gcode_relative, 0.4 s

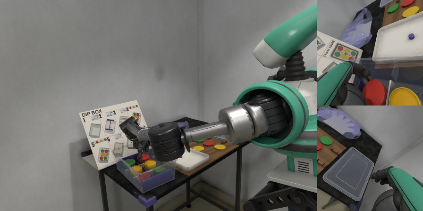R 354 -386 999, 1 0 -100, 100 1 1, 96, tips 15 -12 123, 21 106 124, 4 106 125, -13 107 122, -28 104 102. L 598 277 844, 0 0 -100, -57 82 0, 54, tips 15 -12 125, 24 -81 125, 6 -81 125, -10 -42 56, -22 -41 51. Base. Camera -221 845 1341, 74 -62 -24, -65 -76 -5

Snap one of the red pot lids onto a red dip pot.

T2 G91 G1 X-1.0 Y-0.2 Z-0.6 A0.0 B0.0 C0.0 S52.8
T2 M100 (thumb) -1.1 12.4 1.0
T2 M100 (index) 0.7 -6.1 0.6
T2 M100 (middle) -0.1 -5.4 0.3
